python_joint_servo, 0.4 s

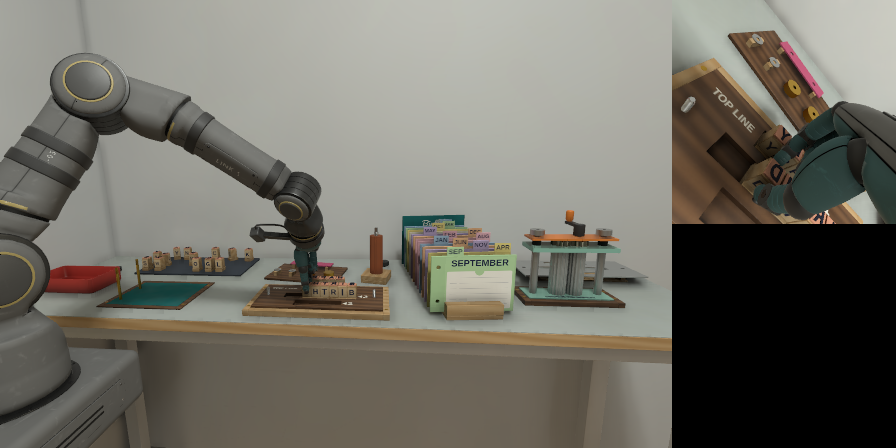R joints 27 27 -38 105 67 53 -103, 375 -330 42, 1 -1 -100, 100 2 1, 12, tips 13 22 105, 13 57 105, 6 36 61. Torso joints 441. Base. Camera -308 -474 292, 98 12 -18, 12 -99 -2
arm.servo_j([0.472, 0.479, -0.658, 1.826, 1.170, 0.931, -1.803])
arm.gripper.move(0.012)
arm.move_thumb(0.013, 0.022, 0.105)
arm.move_index(0.013, 0.057, 0.105)
arm.move_middle(0.006, 0.036, 0.061)
torso.move(0.441)
base.move(0.000, 0.000, 0.000)

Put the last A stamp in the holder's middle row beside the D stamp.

arm.servo_j([0.352, 0.338, -0.660, 1.871, 1.043, 0.915, -1.718])
arm.move_index(0.013, 0.056, 0.105)
arm.move_middle(0.006, 0.037, 0.062)
